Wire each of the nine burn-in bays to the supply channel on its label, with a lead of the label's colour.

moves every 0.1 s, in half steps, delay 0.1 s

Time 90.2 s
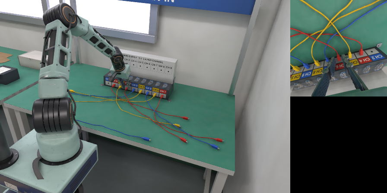C530 R480656545516587547405500532026e426542456

R452464460500474500500
R434474452500466500500
R424484450499462498500e511454445
R421486447500462500500e509460446
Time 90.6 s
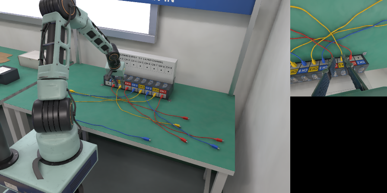C530 R467650536505587550400501509026e429531444

R416486447498460501500
R421488447498460501500
R419492448498460501500
R419496448498462501500
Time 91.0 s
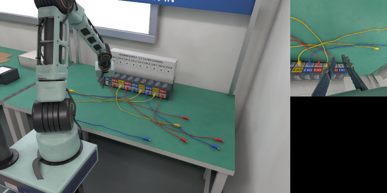C530 R449647524490587549402501479026e431524432

R419502450498462501500
R419508450498462501500
R421510449498462501500
R419510448500460500500
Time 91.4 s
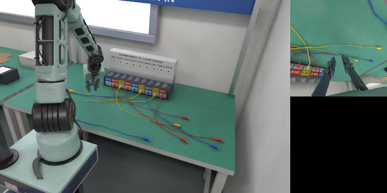C530 R431648513477587544412501452026e432521426

R419510448500460500500
R419508450498462501500
R419508450498462501500
R419510450498462501500
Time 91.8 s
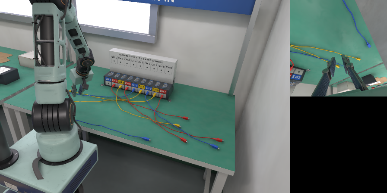C530 R413650502466587535430501429026e431520423

R418510451498460501500e484500498
R417510449500460500500e480502500
R420510452501464502500
R426508454499466503500
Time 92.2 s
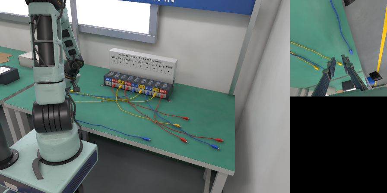C530 R396652491457587524453501412026e428520423

R441506464498472501500
R459504476500480500500
R479502487500490500500
R493502494
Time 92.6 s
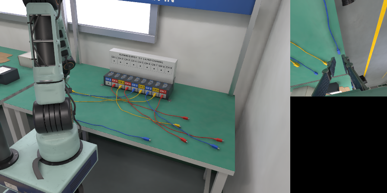C530 R386653485454587516467500406026e426520423

R497500499500498500500
R500500500
hold
hold
R500508500
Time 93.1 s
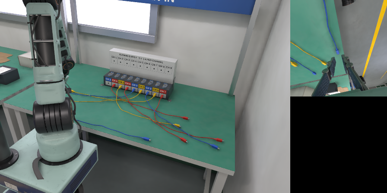C530 R386653485454587516468500405026e426520423

R498516501498502501500
R496528502499504503500
R497534503501504502500
R498536501
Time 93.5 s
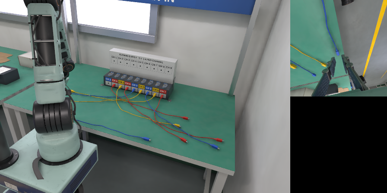C530 R385659485453587517466500406026e425522428

R498528501500502500500
R500522500
R499518498
hold
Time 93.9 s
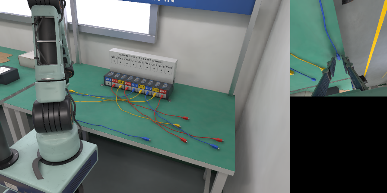C530 R385664485453587517465500406026e425525433

R500502500
hold
R500500500500500500474
R500500500
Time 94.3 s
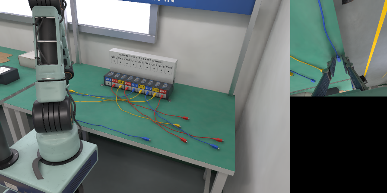C530 R385664485453587517465500406024e425525433

hold
hold
hold
hold
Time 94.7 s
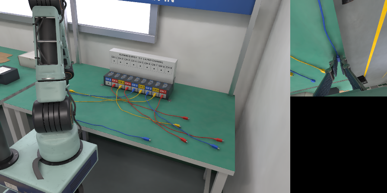C530 R385664485453587517465500406011e425525433

hold
hold
R502490499500504500500
R506478498500510500500
R512458497502518499500
